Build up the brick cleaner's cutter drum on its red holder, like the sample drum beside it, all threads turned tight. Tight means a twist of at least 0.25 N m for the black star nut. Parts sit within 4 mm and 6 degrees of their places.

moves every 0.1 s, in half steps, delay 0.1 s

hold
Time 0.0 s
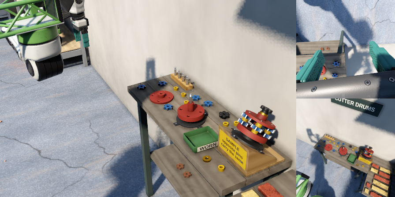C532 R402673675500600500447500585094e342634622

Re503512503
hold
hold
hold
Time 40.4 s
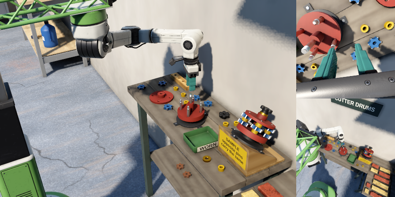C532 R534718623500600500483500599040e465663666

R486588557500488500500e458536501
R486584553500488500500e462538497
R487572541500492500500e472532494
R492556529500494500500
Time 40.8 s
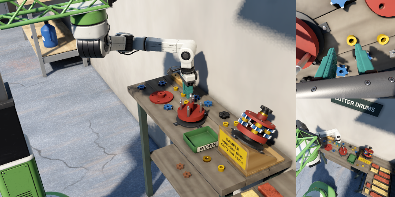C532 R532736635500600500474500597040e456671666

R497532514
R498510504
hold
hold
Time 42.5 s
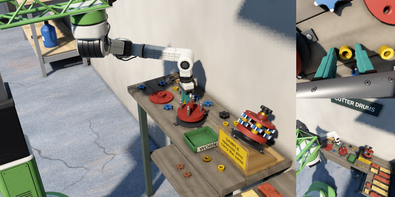C532 R531749637500600500473500596040e453677664

hold
R500498500502500500473
hold
hold
hold
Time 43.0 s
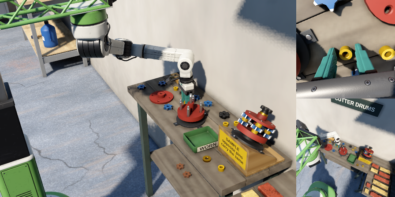C532 R531749637500600501473500596040e453678663

hold
hold
hold
hold
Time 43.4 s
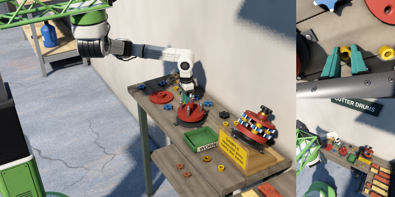C532 R531749637500600501473499596023e453678664

R500494498
R500470498
R500440496500498500500e503470514
R503416488498494500500e509458517
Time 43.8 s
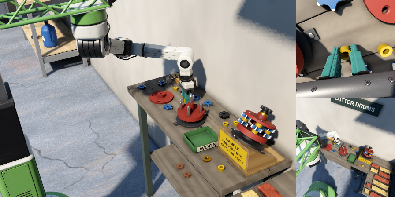C532 R531744637500600501473499596023e453677664

R506406473500490500500
R511412453500482500500
R516426437500474500500
R521440424500468502500
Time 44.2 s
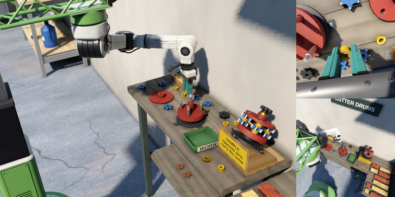C532 R533724628500600500460500592023e459668666

R520456420500466500500e561492480
R517486435500474500500
R511510455498482500500
R504514478498490500500
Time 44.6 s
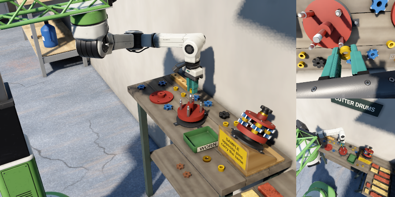C532 R536719615500600501444499583023e468667663

hold
R500500500
hold
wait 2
R500510500
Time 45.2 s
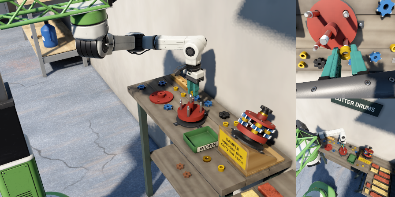C532 R537721613500600500442500581023e470669661

R500522500
R500530500
R498534500
R498542500
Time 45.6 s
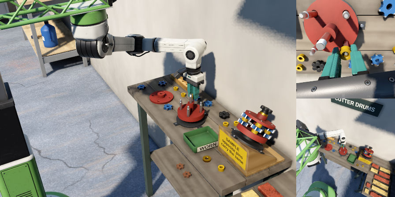C532 R537726613500600500442500581023e469672660

R500548500
R500540500e496512496
R500526500500500500510
R500512500
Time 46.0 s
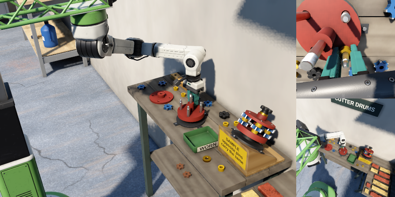C532 R537735613500600500442500581023e468676659

hold
R500500500
hold
hold
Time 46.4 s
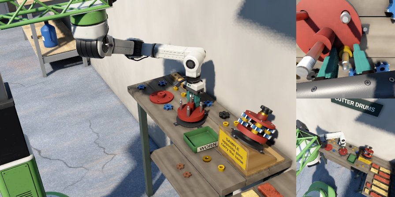C532 R537736613500600500442500581033e468676659

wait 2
R500468498
R502436498500500500507
R510416493502502498500
R521414484502504498500
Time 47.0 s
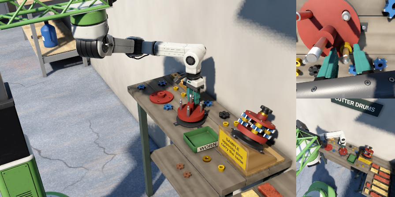C532 R537729613500600500441500581033e469674660

R542444467502506498500e555464486
R561488452502508498500e570480467
R568526445502510498500e569500455
R568548445502510496500e563512449
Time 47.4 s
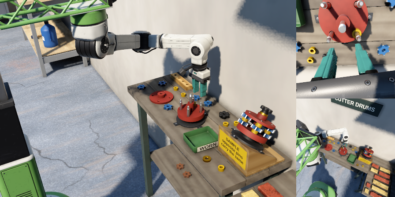C532 R545718606502600501445500584040e480667657

R566560447504510494500
R569562449504510494500
R569560449502510494500
R565558449502508494500
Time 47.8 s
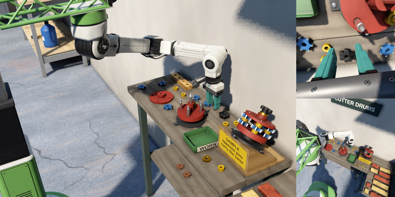C532 R562731594505600503452500588040e496671641

R549554460502506496500
R534546474502506496500
R517528489e513504481
hold
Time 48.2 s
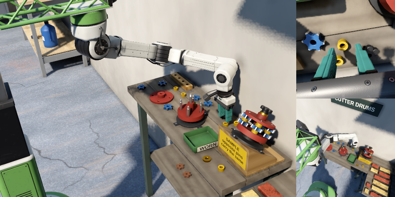C532 R571741586507600504456500590040e501674633

hold
hold
hold
hold
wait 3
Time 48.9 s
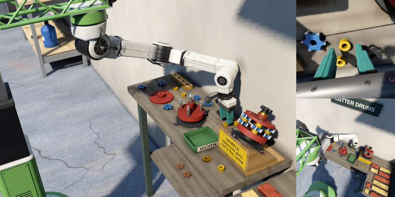C532 R572742586508600504457500590040e501674633

R498510498
R496522496
R496530496
R498530498
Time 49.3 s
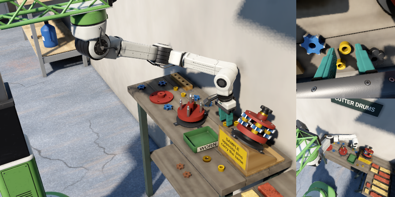C532 R572745586508600504457500590040e501675632

R498520500
hold
hold
R500498500500500500473
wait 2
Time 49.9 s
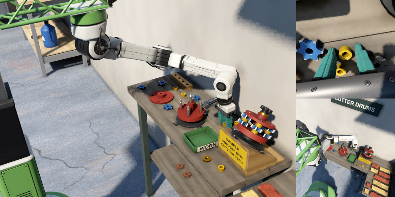C532 R571749586508600504457500590040e500677631

hold
hold
hold
R498494500
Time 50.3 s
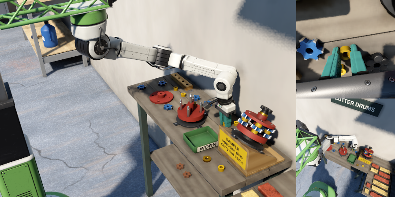C532 R571748586508600504457500590023e500677631

R492468501
R482440501
R460426505e485470541
R436424507e474470552
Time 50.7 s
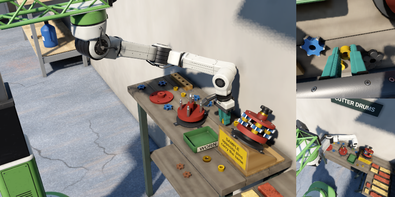C532 R569742586509600504457500590022e500675634

R418430510500500502500
R411438510
R409440513
R409440511e455484547
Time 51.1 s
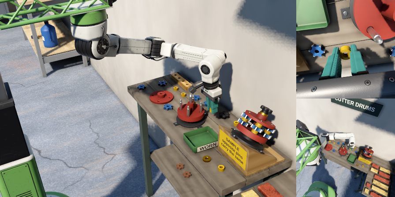C532 R553727588509600504457500590022e492670646

R407448511e455486543
R411462510e455492537
R432496507
R460528503
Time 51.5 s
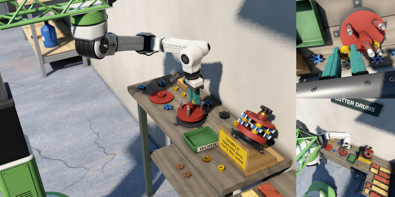C532 R534716590509600504457500590022e482668655

R482528501
hold
hold
hold
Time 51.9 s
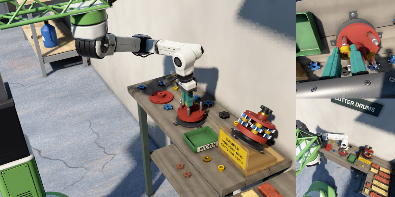C532 R528720591508600504457500590022e477671656

R500512498
R500524498
R500530500
R500532500
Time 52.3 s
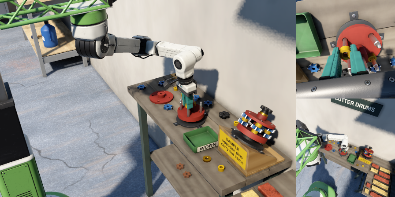C532 R528724591508600504457500590022e477672656

R500542500
R498548500e490518497
R500538500
R500526500500500500511
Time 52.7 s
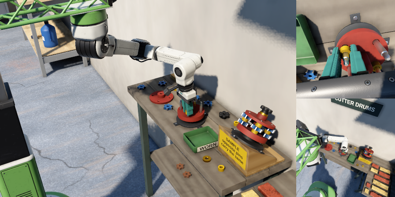C532 R528733591508600504457500590022e475676655

R500514500
hold
hold
hold
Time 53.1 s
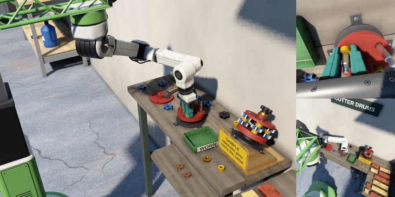C532 R529736591508600504457500590029e474678655

hold
hold
hold
R498470500
R498438502
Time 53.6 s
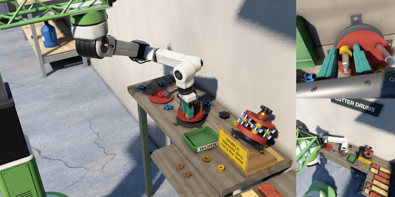C532 R528735591508600504457500590033e474678655

R495416508e507458520
R487410521498502502527e498452524
R475426544498506504500e470460534
R463454565498510504500e439470542
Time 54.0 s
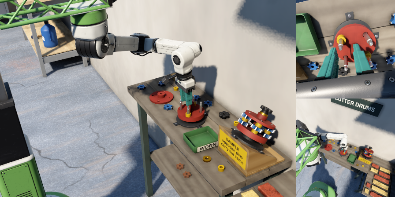C532 R526717594507600503458500591033e475670658

R456490579498510504500e413486544
R452518584498510506500e401500539
R450532584498512506500e400502529
R452536582498512506500e401500523
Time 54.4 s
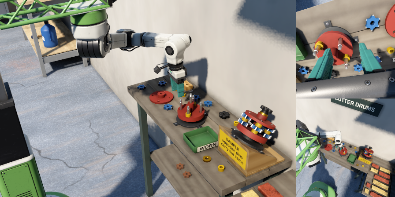C532 R517716611504600501465500594060e458667667

R457548573498510504500e411508512
R464562561498508504500e426516503
R475572544e450524496
R484574527500504502500e469528490
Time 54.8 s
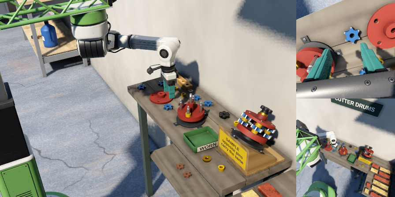C532 R508728626501600500472500596060e439668670

R493570513e483528489
R496556506
R498532500
R500510500
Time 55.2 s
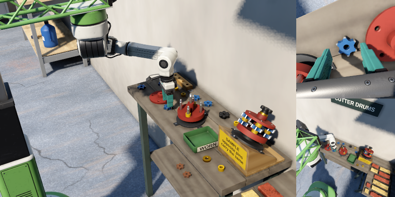C532 R506742629500600500473500596060e434675668

hold
hold
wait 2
R500512502
R498526504500502500500
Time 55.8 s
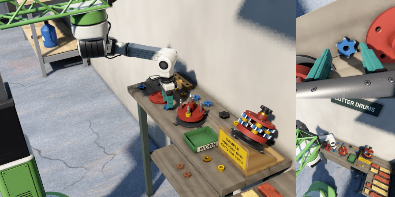C532 R507742629500600500473500596060e434675668

R498530502
R498526500
R500514500
R500504500
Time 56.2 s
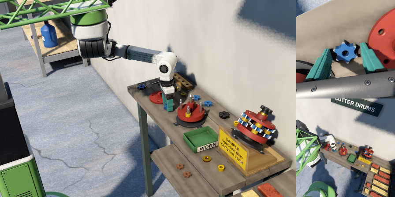C532 R506748629500600500474500597060e433677666

hold
R500500500500500500473
hold
hold
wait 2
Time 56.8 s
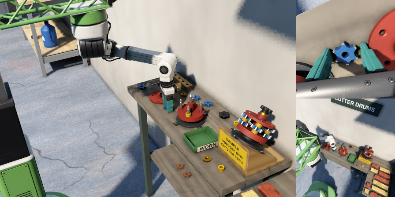C532 R506749629500600500474500597057e433678666

hold
hold
hold
R500482498
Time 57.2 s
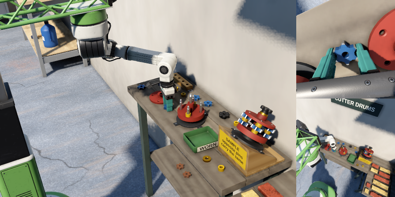C532 R506749629500600500474500597044e433678666

R502450498
R506420496
R511400491500504500500e527452518
R525396478500508500500e547446519
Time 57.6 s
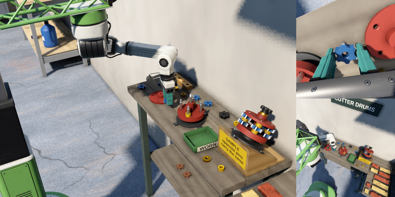C532 R507737629500600500474500597044e434674668

R538404467500510500500
R551420456500514500500
R564436445500518500500
R574448439500518500500
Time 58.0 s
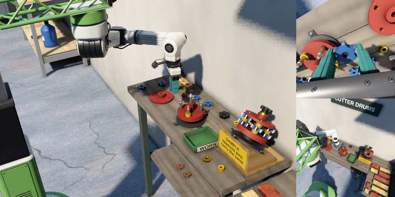C532 R516717621500600500484500599044e447664670

R578454434500520500500e610470472
R578460434500522500500e606468466
R580466434500522500500e601472459
R570492441500518500500e583490456
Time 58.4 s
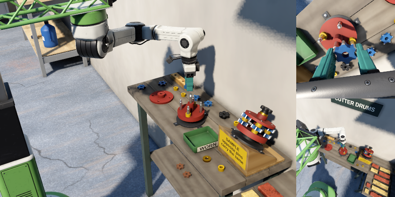C532 R533708607500600500499500600044e471658665

R553534454500514498500e553516462
R534562472500508498500e526530474
R515568487500504500500e507534485
R504550496e498524494
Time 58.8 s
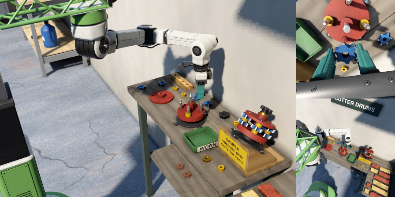C532 R544715598500600500508500600044e485659656

R500524500
hold
hold
hold
R498510500
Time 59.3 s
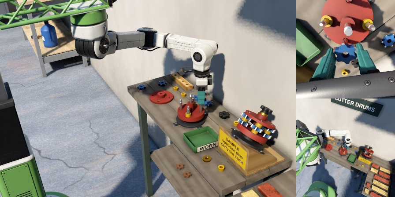C532 R544721598500600500508500600044e485662655

R498522502
R500530502
R500532500500500498500
R500540498
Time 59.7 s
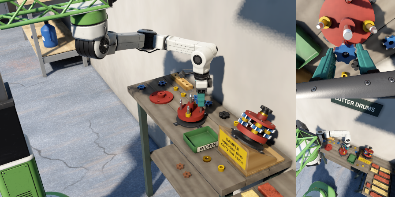C532 R544725598500600500508500600044e484665655

R498546500
R500538500
R500526500500500500510
R500514500500500500509
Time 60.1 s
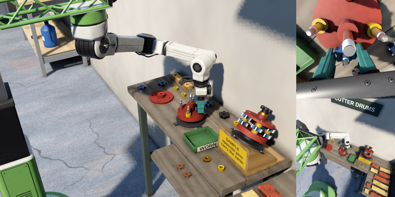C532 R544734598500600500508500600044e483670654

hold
hold
hold
hold
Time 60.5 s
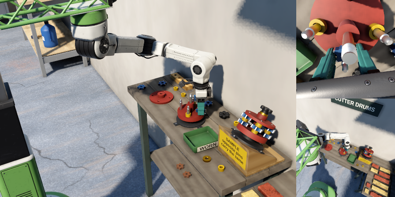C532 R544736598500600500508500600049e482671653

hold
hold
R502472498
R507448491500502500507e516468503
R526446474500508498500
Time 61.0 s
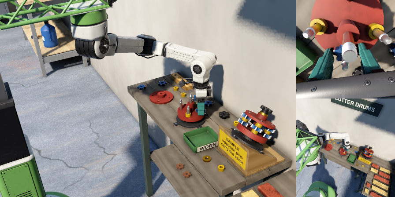C532 R544732598500600500508500600053e484668654

R545462457500512496500
R558494444500514496500
R564522439498516494500
R564538437498518494500e554510440
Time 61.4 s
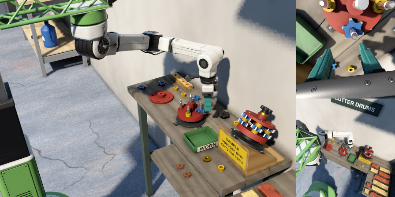C532 R553726590502600500516500599060e492665648

R564540439500516494500e550508438
R564542439500516494500e545512435
R560542444498516494500e539514435
R547540457498512494500
